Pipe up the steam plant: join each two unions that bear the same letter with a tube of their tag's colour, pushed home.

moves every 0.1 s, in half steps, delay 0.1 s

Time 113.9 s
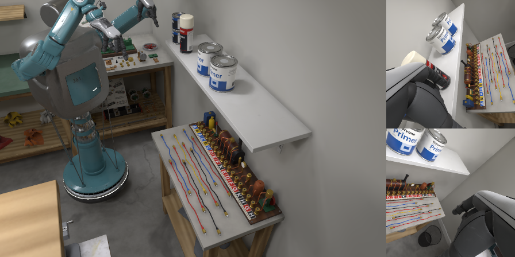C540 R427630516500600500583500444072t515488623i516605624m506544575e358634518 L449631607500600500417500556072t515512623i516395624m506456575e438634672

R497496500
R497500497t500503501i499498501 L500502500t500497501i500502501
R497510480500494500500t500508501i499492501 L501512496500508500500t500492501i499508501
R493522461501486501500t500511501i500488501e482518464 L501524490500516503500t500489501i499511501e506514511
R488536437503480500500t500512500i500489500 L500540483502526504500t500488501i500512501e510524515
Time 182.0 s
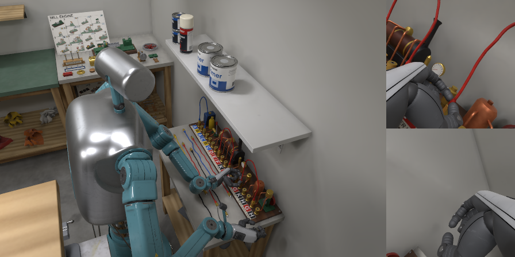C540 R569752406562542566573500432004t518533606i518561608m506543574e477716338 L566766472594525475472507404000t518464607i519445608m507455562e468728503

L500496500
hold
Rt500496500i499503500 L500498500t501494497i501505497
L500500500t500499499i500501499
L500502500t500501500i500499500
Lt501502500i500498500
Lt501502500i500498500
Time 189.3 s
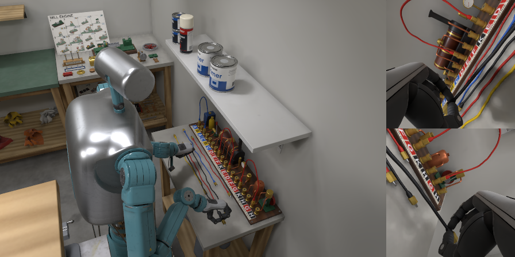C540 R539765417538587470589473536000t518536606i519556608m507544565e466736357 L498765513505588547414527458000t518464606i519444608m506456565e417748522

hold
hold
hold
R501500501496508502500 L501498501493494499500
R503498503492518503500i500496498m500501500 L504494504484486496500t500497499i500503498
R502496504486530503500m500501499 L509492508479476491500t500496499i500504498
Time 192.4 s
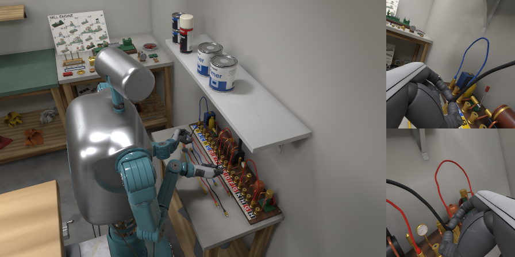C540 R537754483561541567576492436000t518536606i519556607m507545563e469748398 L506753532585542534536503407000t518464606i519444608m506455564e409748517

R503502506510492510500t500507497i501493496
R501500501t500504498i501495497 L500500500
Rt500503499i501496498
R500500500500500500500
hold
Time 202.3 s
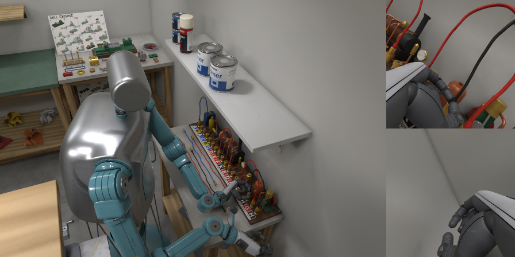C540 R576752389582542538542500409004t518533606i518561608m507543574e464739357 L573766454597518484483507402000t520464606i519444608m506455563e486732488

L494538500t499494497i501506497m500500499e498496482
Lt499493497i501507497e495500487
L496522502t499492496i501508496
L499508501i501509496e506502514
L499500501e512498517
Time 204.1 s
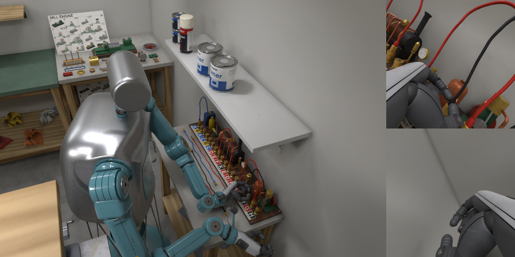C540 R577752389582542538542500409009t518530606i518564607m507543574e464739357 L573767454597519484483506402003t518467606i518442608m506455563e488731490

R487504505486504495500 L476498505t500501500i500498500m500501503
R476506511473508491500 L458498510501500501500t500499500m500501507
R465508517461512488500 L441502516504502504500t500499500m500502507
R457510520452516493500 L429510526512506511500m500501507e479524571
R450510524445518497500 L419512536522512521500m500500505
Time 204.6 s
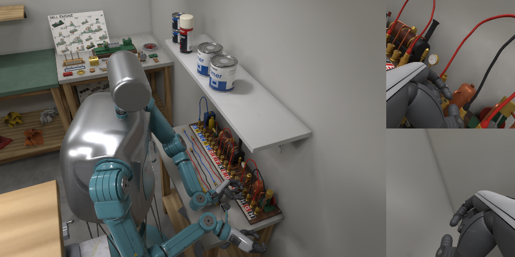C540 R569754391588545518533472410009t518530606i518564607m507543574e460742363 L561767458596524483481509402004t518467606i518440608m506457570e484736501

R448510525441520504500 L418512546528516529500m500500502e463520597
R448512525442520514500 L421510552535518533500m500499502e449520595
R448510525446520526500 L427506557539518534500e440516589
R453512524450518535500 L435500560541520536500e443508586
R457512522457514545500 L444496557541522536500e448498581
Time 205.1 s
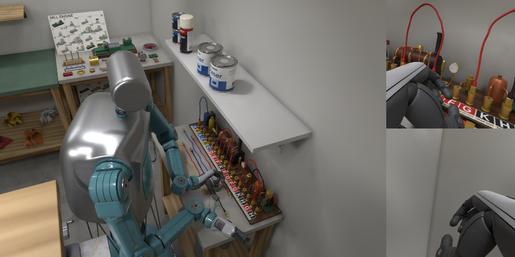C540 R555758396578558477528435430009t518530606i518564607m507543574e458746374 L540770472580557482459530414004t518467606i518439608m507456573e471740526

R458512521463510553500 L451496555542524537500m500500501e464488573
R462514517469506556500 L459496549543526538500e471484563
R466514515475502559500 L466496542543526538500e474486550
R471516514480496561500 L473494538542526540500e480488539
R472518512485490563500 L478496532542528540500e480492527
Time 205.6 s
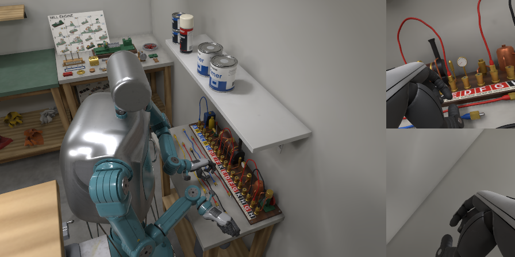C540 R544762400541580456559440446009t518530606i518564607m507543574e458747381 L528770485551586495429538441004t518467606i518439608m507456574e463737542

R475520509488484563500 L482498527542530540500e478498512
R478520506492478561500 L486500523542530540500e479506499
R480522503496470557500 L491502516541530541500e485512486
R483524503497464552500 L495504511541532541500e491516475
R484522502500460544500 L496504507541532539500e498516468
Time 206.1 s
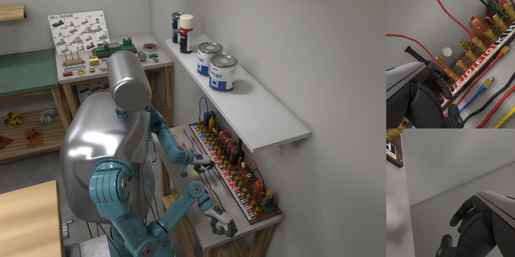C540 R537768401505589455592478468009t518530606i518564607m507543574e461746381 L524771491518596520405523477004t518467606i518439608m507456574e459739541

R489520500502458535500 L499508504538530536500e503516465
R492516500505460527500 L500508500531526532500e506514464
R496512502505466518500 L501506499523520525500e503512467
R497508500503478508500 L501504499516514515500
Le500504489
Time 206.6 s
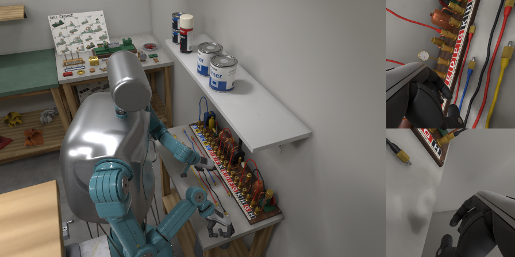C540 R535772402500590457600500499009t518530606i518564607m507543574e460745372 L523772493501591542400501501004t518467606i518439608m507456574e460742533

hold
R500500500500500500500
hold
B499503504
B497511515
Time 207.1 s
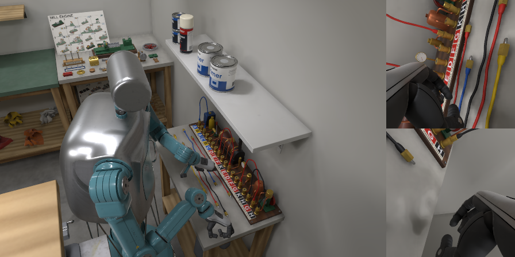C540 R535772402500591458600500500009t518530606i518564607m507543574e460745372 L523772493501590543400500501004t518467606i518439608m507456574e459742533

B494522531
B491532546
B488540557
B487545564
B486547567
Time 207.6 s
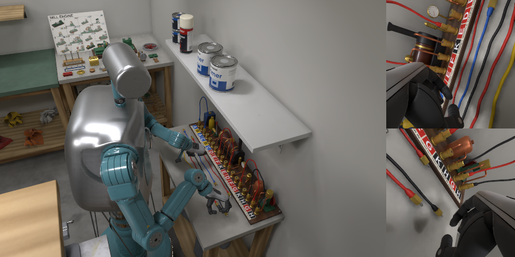C540 R535772441508591458598500519009t518530606i518564607m507543574e467745398 L507772528493590542402500483004t518467606i518439608m507456574e436742556

B486545565
B488541558
B490534548
R503500497 B493524535
B496513520
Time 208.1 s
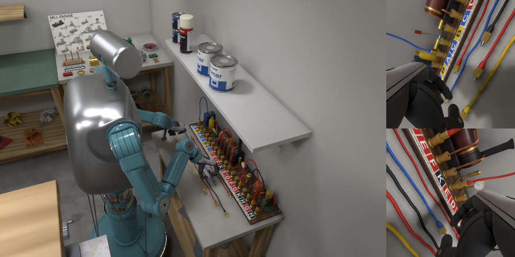C540 R527772484516590460592500538009t518530606i518564607m507543574e469745428 L481772564485591539407500463004t518467606i518439608m507456574e407742576

hold
hold
hold
hold
R499500501
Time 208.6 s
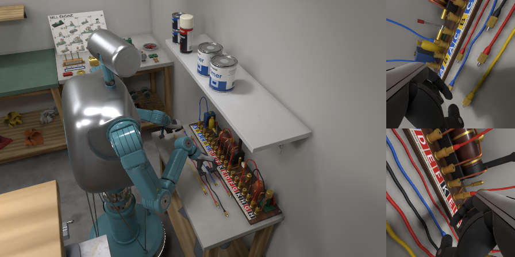C540 R526772486517591461592500539009t518530606i518564607m507543574e469745429 L480772565484590539408500462004t518467606i518439608m507456574e405742577

hold
hold
R490500461 Lt500504500i499496500
R482500420
R479500403 Lt500503500
R481500410
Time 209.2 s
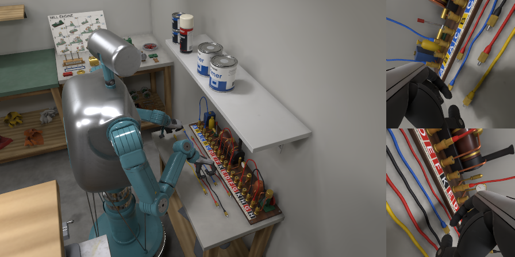C540 R524772475517591461592500539009t518530606i518564607m507543574e465743416 L480772565484590539408500462009t517470606i518436608m507456574e405742577

R489498445
hold
hold
hold
hold
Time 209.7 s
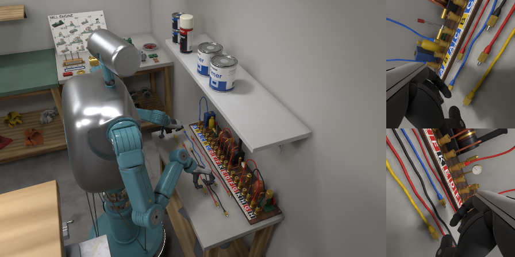C540 R522772466517591461592500539009t518530606i518564607m507543574e463741409 L480772565484590539408500462010t518470606i518436608m507456574e405742577

hold
R500502497 L501500499
hold
hold
hold
R496522502500502500500 L507516493500502500500e497508483
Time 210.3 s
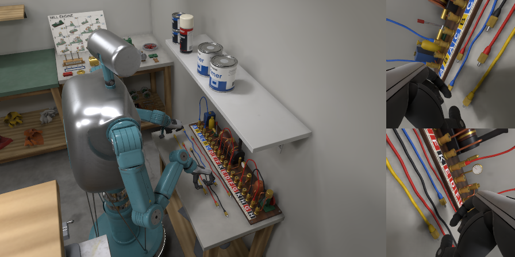C540 R522772465517591461592500539009t518530606i518564607m507543574e463741408 L480772565484590540408500462010t518470606i518436608m507456574e405742577

R494544503 L514530488e493512469
R493544502 L512536490500502500500e494510475
R494530500 L508532494
R491516497500508500500 L504526498500502500500
R490508496500514500500 L501520499
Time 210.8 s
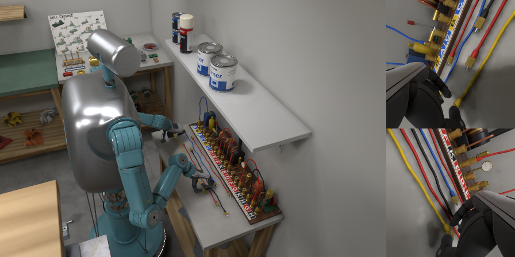C540 R520781465516590461593500538009t518530606i518564607m507543574e460742409 L482780563484590540407500463010t518471606i518436608m507456574e404744572

R494508497500512500500 L500516500
R500512500 L500512500
R503508503500502500500
R501506501 L499506499
Ri500501501
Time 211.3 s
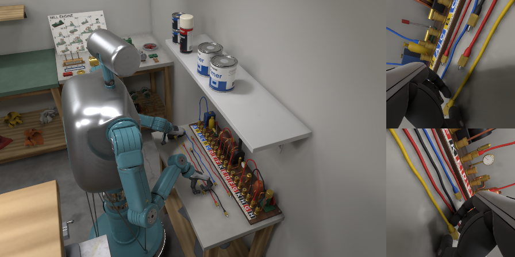C540 R519782465514590460595500531009t517530606i518564607m507543574e459743411 L483782563485591540407501464010t517470606i518436607m507456574e404744572

hold
Rt501502501i500499502 Lt500498501i500502501
R501504501t500505500i500496501 L499504499t500495501i500504501
R503502503 L499502499t500495500
Ri500495500 Li501505500
Rt500502500i500495500 L497502500i501505500
Lt500499500i500505500
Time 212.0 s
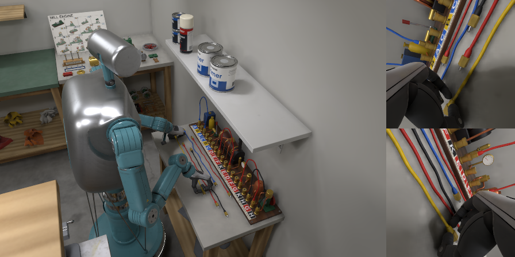C540 R520782465514591460595499531002t517534606i518560608m507543574e459743411 L483782563485591540407501464003t517466606i518439608m507456574e404744572

Rt501502500i501495500 Lt500499500i500505500
R497504500t500499500i500499500 Lt500498500i500505500
Rt501502498i501496498m500500499 Lt500502500i500501500
Rt500505497i501493497m500500497 Lt501499498i501502498m500500499
Rt501507497i502492497 Lt501496497i501504497m500500497
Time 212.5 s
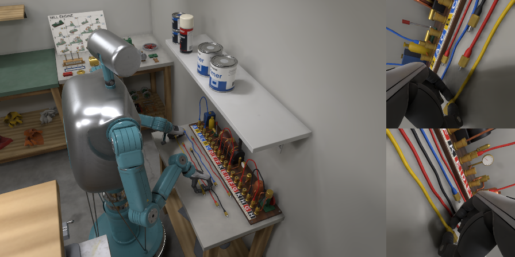C540 R520782465514591460595499531001t518535606i518558608m507543573e459743411 L483782563485591540407500464001t517466607i518443608m507456574e404744572

R497496500i501493497m500500497 L499496501t501493497i501506497
R497488500m500500497 L500486500i501505498m500500497
R497480500500500500500i501493496m500500497 L500476500t500496499m500500497
R500472500503500497500t500504499i501495498m500500497 L500470500501500496500t500498499i500503499m500500497
R500464500503500494500t500502500i500497499m500500497 L500464500503500494500m500500497
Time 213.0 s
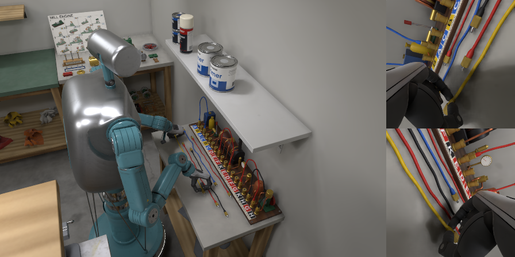C540 R520779466514591460595499531000t518536606i519556608m507543568e460743411 L482779563485591540407500464000t518464606i519444608m507456570e404744572

R499460499503500491500t500502499m500500497 L499460499504500493500m500500497
R500458500504500490500m500501498 L499458499504500490500m500500497
R499458499504500490500 L500458500505500489500
R499462499503500489500 L499462499505500489500
R499470499504500490500 L499470499504500490500
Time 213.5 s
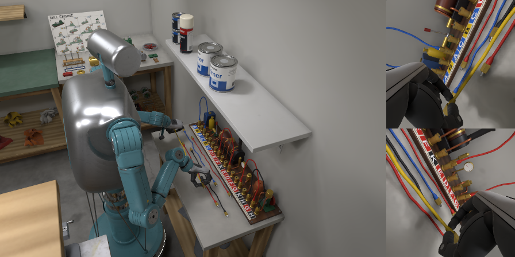C540 R520768466521591463595490531000t518536606i519556608m507544565e460742409 L482768563493590543407510464000t518465606i519444608m507456566e404744573

R500482500503500494500 L500482500
hold
hold
hold
R499498501498510496500i501497498 L499498501500494492500t500496499m500499499
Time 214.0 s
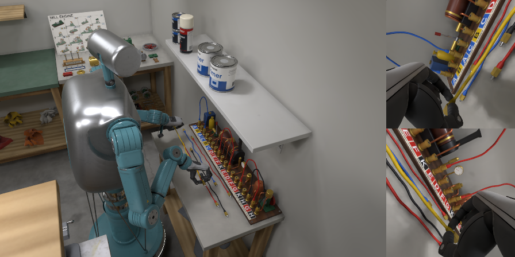C540 R520765466525590464594486531000t518536606i519556608m507544565e460742409 L482765563496590544408513464000t518465606i519444608m507456566e404744573

R499496501495520490500 L499496501497488483500i501504498
R500492503494530483500t501504499i501496498m500500499 L497492506494484472500
R500488506496538475500e471522563 L497490509491478463500m500500499
R497482509502542466500e445522572 L500490511486474457500
R495478509506540459500t500504498e449516562 L503492514483474454500
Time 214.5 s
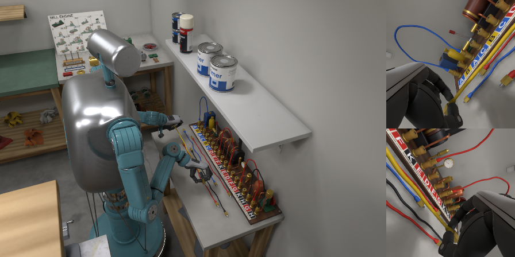C540 R520762466528585456596473508000t518536606i519556608m507544564e453747422 L483763564511591539419531450000t518465606i519444608m507455564e397744572

R496476510513536454500e460510548 L506492520480474451500
R498476514518532451500e471506536 L510494521479474450500
R498476520526524450500m500501499 L516494521477474451500
R498476523530518448500 L519496521475476454500
R501478525535514451500 L523496519473476455500
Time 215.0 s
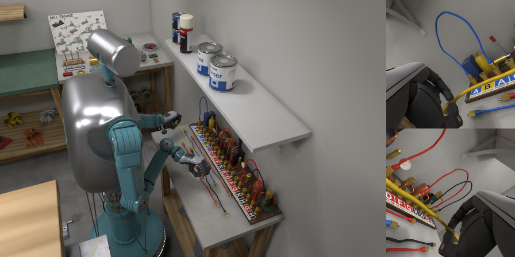C540 R520756470550576459574438474000t517536606i519556608m507545564e446748432 L487761568543586528452548426000t517465606i519444608m507455564e389744569

R502482530540508452500 L527496518475478457500
R502484535544504456500 L530498515473478458500
R504488540548502460500e509500517 L534498513472478460500
R508492544550500465500 L540498513473478461500
R511496546553498470500 L544498512475478462500
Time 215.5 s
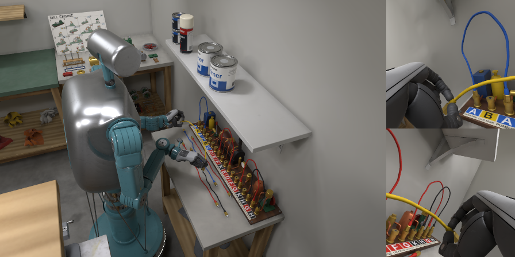C540 R521751480577562483543430443000t517536606i519556608m507545563e447748436 L496759572568570520487539409000t517465606i519444608m507455564e392746563

R511498549557494474500 L547500511474476464500e545508476
R511502552560494480500e518500522 L550502509472476465500e558504494
R514508552561494488500e519500524 L555504508475476468500e568500507
R517510549561494494500 L560508510479476469500e575494508
R514510541557496501500 L558510511482476472500e575492502
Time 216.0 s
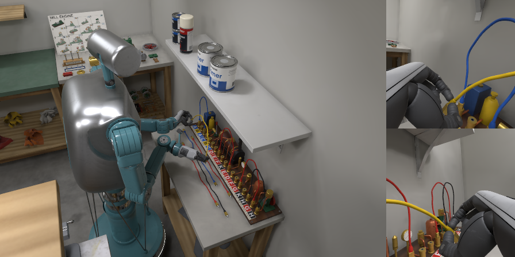C540 R525751495587547515536462415000t517536606i519556608m507545563e450748443 L510759575583551523517516403000t517465606i519444608m507455564e408747561

R511510529551496507500 L553512511484478476500t501496498e568492487
R508506518543496510500 L544514512490482482500t501497499m500500499
R503502508530498509500 L533512509494486489500t501496499
R500500503516498507500 L517506505497492494500t501497499
hold
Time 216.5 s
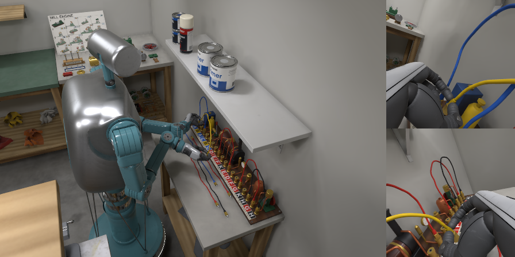C540 R527752502584542535539499408000t517536606i519556608m507545563e448748445 L522762578586539532534502406000t518464606i519444608m507455563e421745557

R500500500500500500500 L500500500
hold
L500502500499502499500
L499510501497502489500
L497516500495500479500
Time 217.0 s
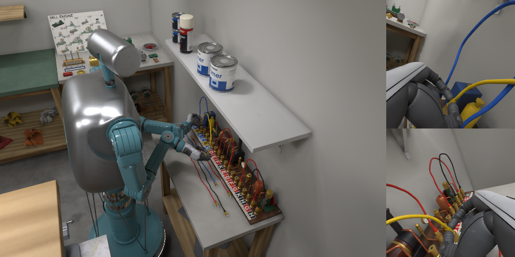C540 R527752502583543535539500408000t517536606i519556608m507545563e448748445 L522762578587537532534501406000t518464606i519444608m507456563e420745557

L499516499497500483500
L500512500500500492500
L499510501
L499510501t500496498
L500518500499500501500t500495498i500505497
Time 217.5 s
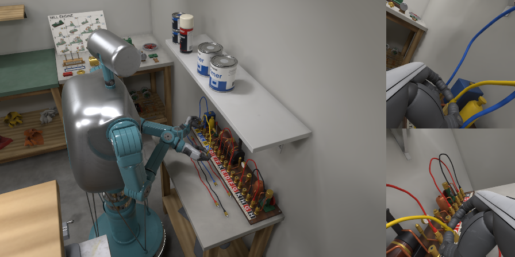C540 R527752502583542535539500408000t517536606i519556608m507545563e448748445 L522765578590528532534496406000t518465606i519445608m507456563e419745556

L499526499t500494498i501506497
L498536496t500493497i501506496
R503502500 L498546493t500492496i501507496
L500534494t500491496i501508496
L497530494
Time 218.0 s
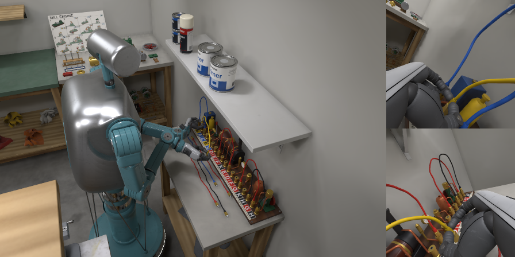C540 R527752502583542535539500408000t517536606i519556608m507545563e448748445 L522767578591527532535496406000t518464606i519444607m507456563e420745556

L498518496
L500506500
Rt502503499 L500500500
L500496500
hold
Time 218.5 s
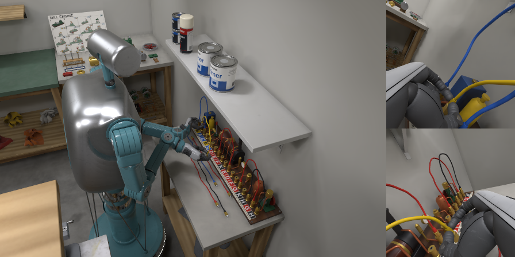C540 R527753502583543535539500408000t518536606i519556608m507545563e448748445 L522767578590529532534496406000t518464606i519444608m507456563e419746556

Lt500495497i501506497m500499499
Lt501494497i501507496
Lt501493496
Lt501494497i501506496
L500500500t500498499i500502499
L500502500t500501500i500499500
L500504500t500502500
Lt500502500i500498500
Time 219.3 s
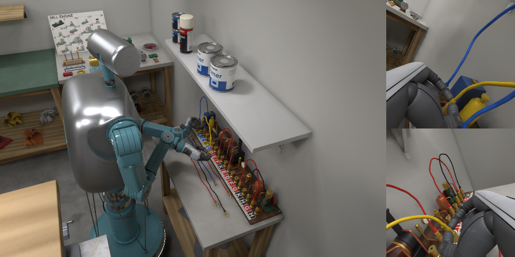C540 R527752502583542535539500408000t518536606i519556608m507545563e448748445 L522767578590529532534496406001t517465606i519444608m507455562e419746556

Lt500503500i499497500
R500500500501498499500 L497502500t500503500i499496500
R499502501501492493500 L479496496t500503500e482504508
R494504506501484484500 L456492494i499496501e457508514
R486508523504472479500 L426484502499506501500t500499500m500501504e422508528
R479514546506460479500 L407478514497512503500i500499500m500502507e394502545
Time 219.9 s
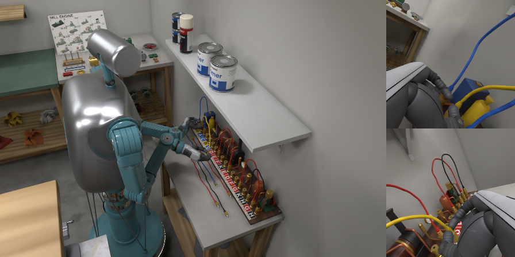C540 R527753503583536543547497412000t518536606i519556608m507545563e449748438 L516766577590530531534495406007t517468606i518439608m507455562e410747559

R477518580508454486500 L408472536499518504500m500501508e387488570
R482520612508454494500 L422468556500524506500m500501507e395470591
R495520630510460501500t500505498i500495497 L442466567503526508500m499500505
R511518631510470507500i501494497 L458468568505526510500m499500502
R527518622507482510500t500506497e559480586 L468470563505526510500m500500502
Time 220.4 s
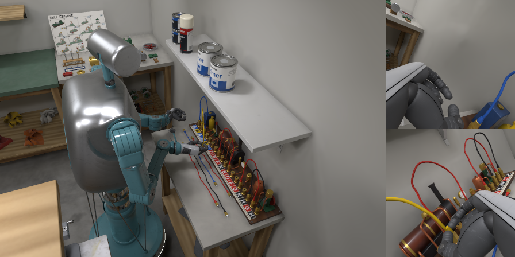C540 R522757530564525573576499435000t518536606i519556608m507545563e456747445 L495758589593535513515497401005t517467606i518439608m506457573e385738581

R541518608504492507500t501507497i501493496e583466590 L475472559503524508500
R547520578500500503500t501508496i501492495e579460580 L480478547503520508500
R545518548499506499500e556462566 L485484536502514507500
R526510522499506499500t501508496i502492495e529476539 L491492519502508504500
L497498509
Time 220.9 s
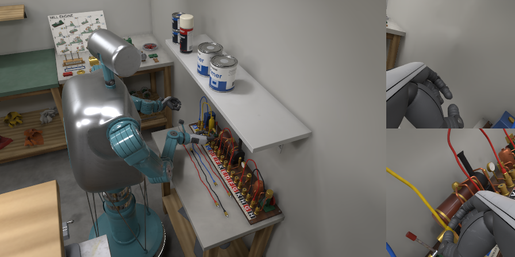C540 R533762552561524575577502437000t518536606i519556608m507545563e472739464 L489752601591542497497500400004t517467606i518438608m507457574e377724598

Rt501507497i502493496m500500499
R500498500t500504499i500495498 L500500500
Rt501503499i500496498
Rm500500501
hold
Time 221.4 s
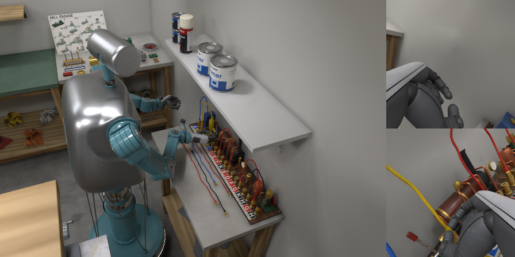C540 R533762552561524575577502436000t518536606i519556608m507545562e473739464 L489752601591542497496500400005t517467606i518438608m507457574e377724598

R501500501
hold
hold
hold
R499506499494500497500
R499512499490500496500e507494504
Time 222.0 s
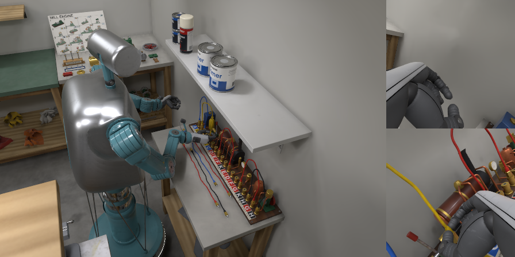C540 R533762552561525575577502436000t519536606i519556608m507545563e473738464 L489752601591542497496500400005t517467606i518438608m507457574e377724598

R499512499493500496500e511492505
R500510500e510494504
R500508500e509496503
R500508500e509496503
R499516499e507496504
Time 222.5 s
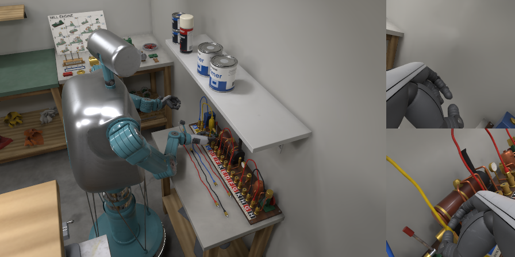C540 R533765552562526574577497436000t519536606i519556608m507545563e475737465 L489752601591542497496500400005t517467606i518438608m507457574e377724598

R499524499t500504498e504496507
R497534497t499505498i500495497e500496508
R494538497497500503500i501494497e496496510
R494538497t499507497i501493497m500500499e494500506
R496528496i501492496e496502502
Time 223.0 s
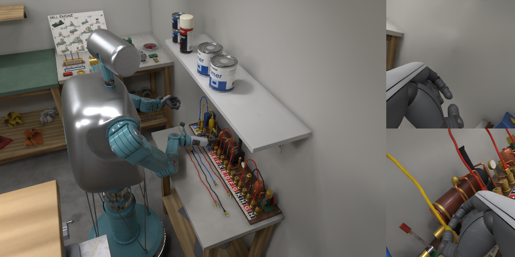C540 R533767552563525574577496436000t519537606i519556607m507545563e476735467 L489752601591542497496500400005t517467606i518438608m507457574e377724598

R497514497t499508496i501491496e506500497
R500502497e515496495
R499496499e517494497
R499492499e513494498
Rt499507497i500492496e507496498
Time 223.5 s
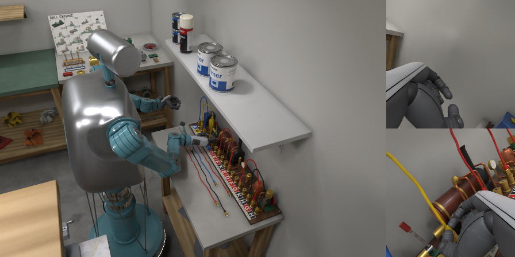C540 R533767552562527574577497436000t519537606i520556608m507545563e480734466 L489753602591542497496500400005t517467606i518438608m507457574e377724598

Rt500508495i500492495
R500496500t501508495i501491495
hold
Rt501506496i501493496 Lt500503500i499498499
R499500499t500502499i500498499 Lt500504500i499497499
R499502499t500499500i500501500e506496503
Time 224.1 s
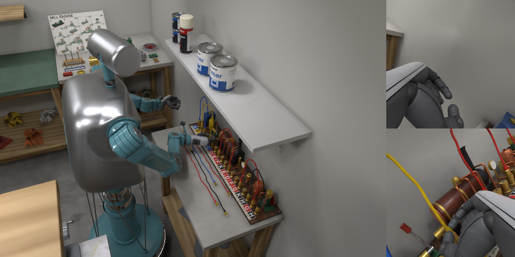C540 R533767552562527574577497436000t517536606i519556608m507545563e480734466 L489752601591542497496500400007t517469606i518437608m507457574e377724598

Rt500499500i500502500
R500502500500500500500t500498500i500502500
Rt500498500i500502500
R499502499t500497501i500503500 L499500499501500499500
R491498486t500498500i499503500m500499502 L496504493508500494500
R482492472t500499500m500499505 L490510488520498491500
